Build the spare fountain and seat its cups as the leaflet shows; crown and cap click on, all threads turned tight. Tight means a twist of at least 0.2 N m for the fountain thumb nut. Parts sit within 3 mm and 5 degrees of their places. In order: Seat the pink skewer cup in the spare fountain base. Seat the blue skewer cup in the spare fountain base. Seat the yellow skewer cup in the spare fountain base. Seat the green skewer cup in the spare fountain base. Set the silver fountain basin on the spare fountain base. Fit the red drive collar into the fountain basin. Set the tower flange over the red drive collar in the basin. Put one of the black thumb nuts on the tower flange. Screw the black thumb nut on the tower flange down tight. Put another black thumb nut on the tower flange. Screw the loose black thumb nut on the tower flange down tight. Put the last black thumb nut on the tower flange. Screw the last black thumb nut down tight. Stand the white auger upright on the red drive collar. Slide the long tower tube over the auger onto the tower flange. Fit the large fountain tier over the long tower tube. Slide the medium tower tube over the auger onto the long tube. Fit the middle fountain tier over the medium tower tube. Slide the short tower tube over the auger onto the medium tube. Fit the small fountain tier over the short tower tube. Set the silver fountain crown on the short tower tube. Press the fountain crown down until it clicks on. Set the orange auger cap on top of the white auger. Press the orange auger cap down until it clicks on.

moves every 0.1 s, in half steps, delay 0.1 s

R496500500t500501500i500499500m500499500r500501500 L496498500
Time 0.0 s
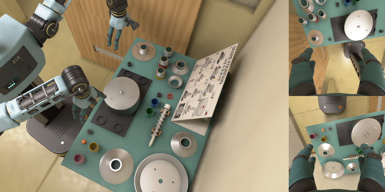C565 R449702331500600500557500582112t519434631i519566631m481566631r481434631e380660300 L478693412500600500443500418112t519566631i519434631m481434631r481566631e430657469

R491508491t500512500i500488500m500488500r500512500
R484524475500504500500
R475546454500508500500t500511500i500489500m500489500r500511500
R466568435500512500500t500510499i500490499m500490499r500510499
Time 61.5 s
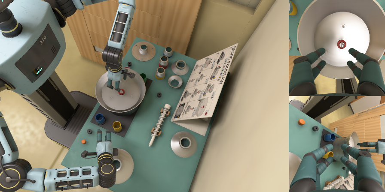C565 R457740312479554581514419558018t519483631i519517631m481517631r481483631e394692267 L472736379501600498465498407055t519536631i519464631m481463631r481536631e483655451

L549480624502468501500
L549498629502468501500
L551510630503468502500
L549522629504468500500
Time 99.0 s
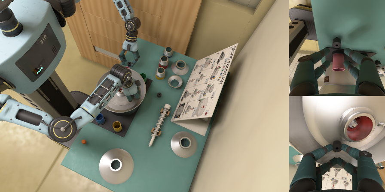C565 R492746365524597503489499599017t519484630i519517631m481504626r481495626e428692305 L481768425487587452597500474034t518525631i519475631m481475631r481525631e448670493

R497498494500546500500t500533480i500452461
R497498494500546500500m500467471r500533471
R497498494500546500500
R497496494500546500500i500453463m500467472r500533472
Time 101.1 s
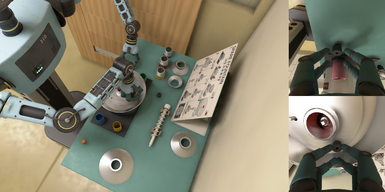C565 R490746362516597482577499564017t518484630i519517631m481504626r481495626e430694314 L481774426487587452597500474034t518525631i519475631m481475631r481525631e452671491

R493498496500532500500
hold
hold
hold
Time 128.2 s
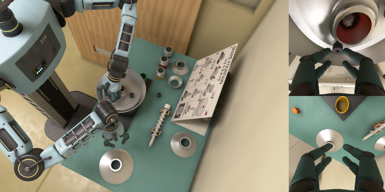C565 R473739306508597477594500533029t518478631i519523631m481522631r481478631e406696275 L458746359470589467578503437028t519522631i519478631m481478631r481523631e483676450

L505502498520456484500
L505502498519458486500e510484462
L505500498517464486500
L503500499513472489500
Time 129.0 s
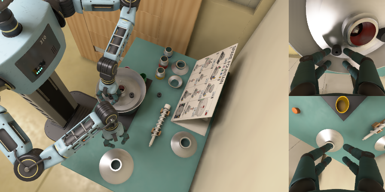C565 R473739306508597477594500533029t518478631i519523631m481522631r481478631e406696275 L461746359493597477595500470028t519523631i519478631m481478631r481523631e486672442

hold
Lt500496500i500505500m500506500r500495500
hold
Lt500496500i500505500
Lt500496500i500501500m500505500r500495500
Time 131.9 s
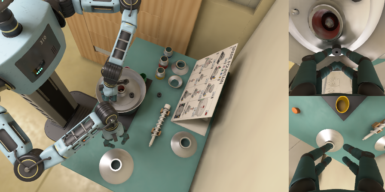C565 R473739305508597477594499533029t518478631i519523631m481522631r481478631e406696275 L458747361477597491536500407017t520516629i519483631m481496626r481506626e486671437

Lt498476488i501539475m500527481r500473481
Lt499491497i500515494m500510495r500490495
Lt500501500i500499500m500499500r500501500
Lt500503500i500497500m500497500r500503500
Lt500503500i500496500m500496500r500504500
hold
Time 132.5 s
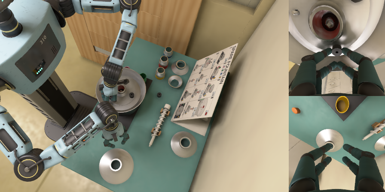C565 R473739306508597477594500533029t518478631i519523631m481522631r481478631e406696275 L458746361477597492536500407022t520519630i519481631m481494627r481508627e486671437

Lt500501500
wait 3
Lm500494501r500504501
Lt499500501m500491503r500508503
Lt499501501m500489503r500509503
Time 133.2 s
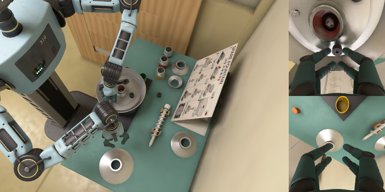C565 R473739306508597477594500533029t518478631i519523631m481522631r481478631e406696275 L458746361477597492535500406026t520521630i519478631m481489627r481512627e486671437

Lm500491503r500508503
Lt499501500
Lt499501500m500496501r500504501
Li500499500
hold
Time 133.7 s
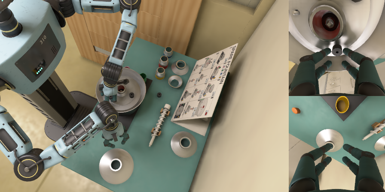C565 R473739306508597477594500533029t518478631i519523631m481522631r481478631e406696275 L458746361477597492535500406028t519522631i519478631m481478631r481522631e486671437

L497490501
L497472501
L497448501
L499424502
L498408499
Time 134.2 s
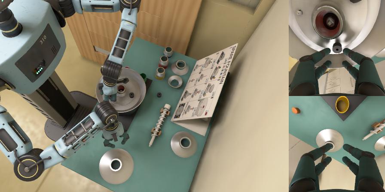C565 R473739306508597477594500533029t518478631i519523631m481522631r481478631e406696275 L458743361477597492535500406029t519522631i519477631m481478631r481522631e486670438

L497402501
L497410501
L499428502
L497452501
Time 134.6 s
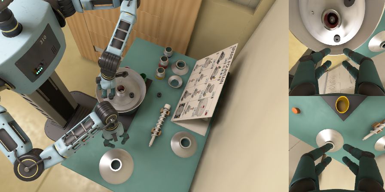C565 R473739306508597477594500533029t518478631i519523631m481522631r481478631e406696275 L458728361478597491536500407029t519522631i519477631m481478631r481522631e486663440

hold
hold
L500496500
hold
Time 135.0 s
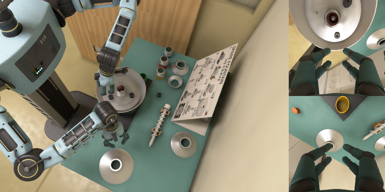C565 R473739306508597477594500533029t518478631i519523631m481522631r481478631e406696275 L458722361477597492535500406029t519522631i519477631m481478631r481522631e486661440

hold
L497500501
B506506500
B516517500
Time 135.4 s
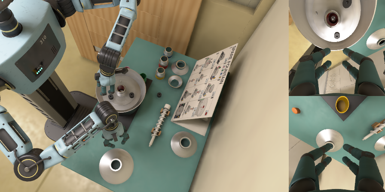C565 R473739306508597477594500533029t518478631i519523631m481522631r481478631e406696275 L458722361477597492535500406029t519522631i519477631m481478631r481522631e486661440

B526529500
B533538501
B537542501
B538542501
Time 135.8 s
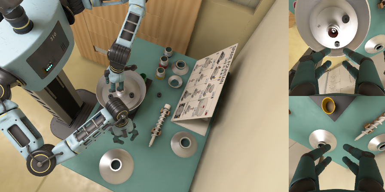C565 R486739311509597478594499533029t518478631i519523631m481522631r481478631e419696282 L471722367478597492535500406029t519522631i519477631m481478631r481522631e499661446

B534537500
B526529500
B516518500
hold
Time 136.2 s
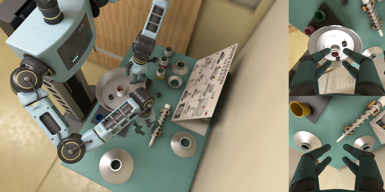C565 R507739320508597477594500533029t518478631i519523631m481522631r481478631e439696289 L492722376477597491536500407029t519522631i519477631m481478631r481522631e519661455

hold
hold
hold
hold
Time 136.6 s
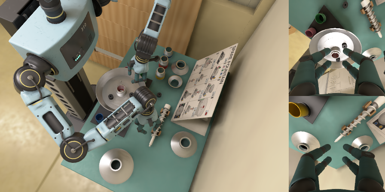C565 R507739321509597477594499533029t518478631i519523631m481522631r481478631e441696290 L492722376478597492535500406029t519522631i519477631m481478631r481522631e521661455

hold
hold
hold
hold
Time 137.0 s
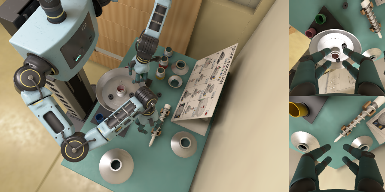C565 R509739321508597477594500533029t518478631i519523631m481522631r481478631e441696290 L493722376477597492536500407029t519522631i519477631m481478631r481522631e521661455

hold
hold
L525502505500506500500t500503500i500498500m500497500r500503500
L553508507500512500500
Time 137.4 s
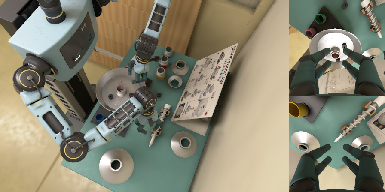C565 R508739321508597477594499533029t518478631i519523631m481522631r481478631e441696290 L493722376477597492536500407029t519522631i519477631m481478631r481522631e521661455

L585528511502524501500
L603550512501536503500
L603580512501544503500
L593604511501548503500
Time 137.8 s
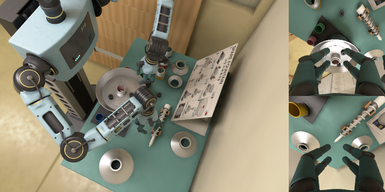C565 R508739321508597477594499533029t518478631i519523631m481522631r481478631e441696290 L504725378475597495525501403033t519525631i519475631m481475631r481525631e521664456

L570624510500550504500
L551636508500550504500
L534642505498548503500
L521642503498544503500
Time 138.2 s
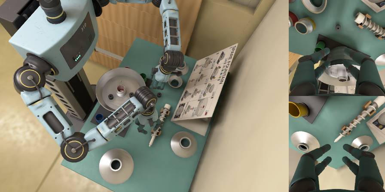C565 R508739321508597477594500533029t518478631i519523631m481522631r481478631e441696290 L518744379471596502497502400034t519525631i519475631m481475631r481525631e521673451

L511622501498534503500
L502594501497522501500
L499560502498512499500
L497534501
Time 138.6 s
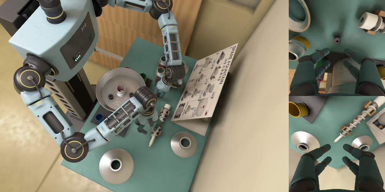C565 R508739321508597477594500533029t518478631i519523631m481522631r481478631e441696290 L521765379469595508477501403034t519525631i519475631m481475631r481525631e519683444

hold
hold
hold
hold
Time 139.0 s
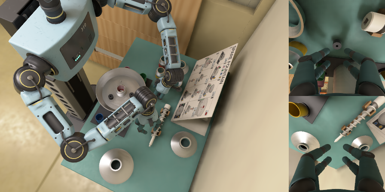C565 R508739321508597477594499533029t518478631i519523631m481522631r481478631e441696290 L521769379470595508474500403034t519525631i519475631m481475631r481525631e519685443

L500516500
L500532500
L500538500
L500532500
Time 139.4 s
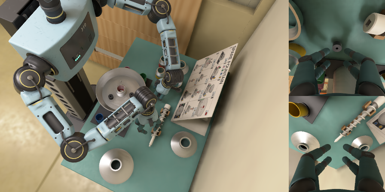C565 R508739321508597477594500533029t518478631i519523631m481522631r481478631e441696290 L521772379470595508474500403034t519525631i519475631m481475631r481525631e518686442

L497520501
hold
hold
Lt500495500i500505500m500505500r500495500
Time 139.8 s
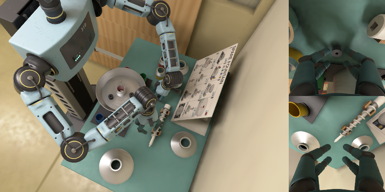C565 R508739321508597477594500533029t518478631i519523631m481522631r481478631e441696290 L521775379470595508474500403034t519525631i519475631m481475631r481525631e517688440

Lt500490500m500510500r500490500
Lt500495500i500505500m500507500
Lt500495500i500505500r500496500
Lt500499500i500501500
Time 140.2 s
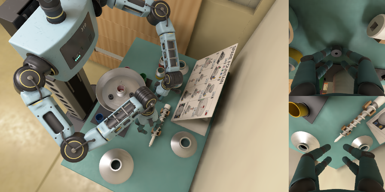C565 R508739321508597477594500533029t518478631i519523631m481522631r481478631e441696290 L521776379470595508474500403023t519518631i519479631m481482631r481517631e517688440

Lt500494499i500508498m500507498r500494498
Lt500490496i500515494m500514495r500487495
Lt500487494i500520491m500518492r500482492
Lt500488495i500519492m500514494r500487494
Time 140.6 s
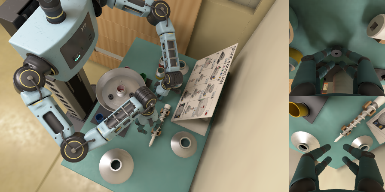C565 R508739321508597477594500533029t518478631i519523631m481522631r481478631e441696290 L521775379470595508474500403019t519516631i519481631m481490628r481510628e517688440

Lt500487495i500521492m500509496r500491496
hold
Lt500488496
hold
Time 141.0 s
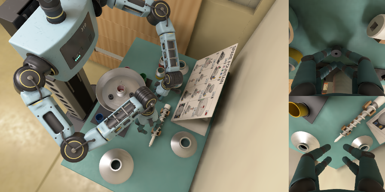C565 R508739321508597477594500533029t518478631i519523631m481522631r481478631e441696290 L521775379470595508474500403018t519516630i519481631m481494627r481506627e517688440

hold
R488498477 L499476502498502499500e506482506
R475500451 L497448501498504499500
R458500415 L496412500500510500500
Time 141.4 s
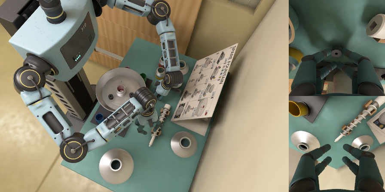C565 R508739319508597477594499533029t518478631i519523631m481522631r481478631e440695290 L521774379470595508474500403018t519516630i519481631m481494627r481506627e518688441

R446500387 L492386498500516500500
R441500373 L489370496502524501500
R441500373 L482364495502528501500
R450500394 L474366490502532501500
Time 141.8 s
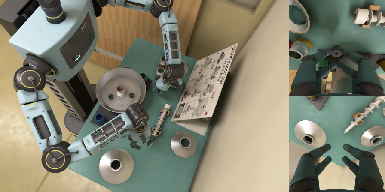C565 R500739301509597478594499533029t518478631i519523631m481522631r481478631e428693282 L520756379472595510465500406018t519516630i519481631m481494627r481506627e520679444

R463498424 L462370486502532501500
R477498455 L439388477502532501500
L416410469502532501500
L392442467501532503500
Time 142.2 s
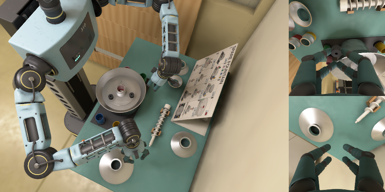C565 R494739289509597478594499533029t518478631i519523631m481522631r481478631e417690277 L513736376474595515449500414018t519516630i519482631m481494627r481506627e521670443

L378470473501532503500e494486449
L369488495499532502500e496490463
L370496523500532500500
L378500553500532500500
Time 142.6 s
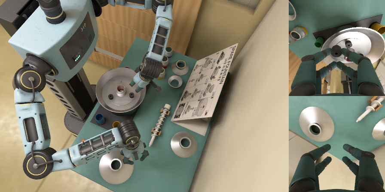C565 R494739288508597477594499533029t518478631i519523631m481522631r481478631e416689276 L494730372477595520434500425018t519516630i519482631m481494627r481506627e521667436

L389506575499532502500
L404526586501528503500
L416546584501524503500
L442556559501518503500
